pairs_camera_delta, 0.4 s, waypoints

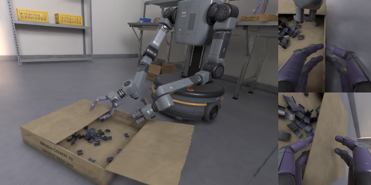R -270 127 1031, -79 61 -8, -59 -79 -17, 64, tips 22 -42 176, 22 41 176, -22 41 176, -22 -41 176. L -36 175 1068, -73 44 53, 44 -28 85, 3, tips 22 10 176, 22 -12 176, -22 -12 176, -22 10 176. Camera 611, 7 -94 -35

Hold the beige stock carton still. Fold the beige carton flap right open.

R: position x=-2 y=-69 z=-20 rotation rx=+0.2 ry=-0.2 rz=+0.4 grip=+1 thumb thumb_x=+0 thumb_y=+0 thumb_z=+0 index index_x=+0 index_y=+0 index_z=+0 middle middle_x=+0 middle_y=+0 middle_z=+0 ring ring_x=+0 ring_y=+0 ring_z=+0 | L: position x=+0 y=+0 z=+0 grip=-3 thumb thumb_x=+0 thumb_y=-28 thumb_z=-15 index index_x=+0 index_y=+37 index_z=-22 middle middle_x=+0 middle_y=+37 middle_z=-22 ring ring_x=+0 ring_y=-36 ring_z=-23
